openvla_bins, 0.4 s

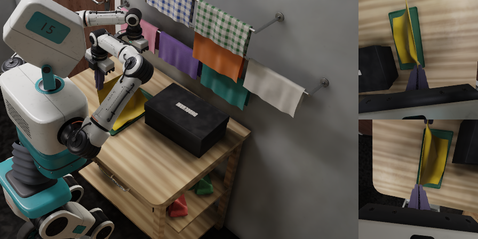R -338 -141 1975, -13 67 73, 73 56 -38, 2. L -199 -228 2113, -3 77 64, -75 -44 50, 3. Base. Camera 1480, 7 -71 -70

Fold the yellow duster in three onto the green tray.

119 121 134 128 128 128 0 118 121 134 123 130 126 10 128 128 128
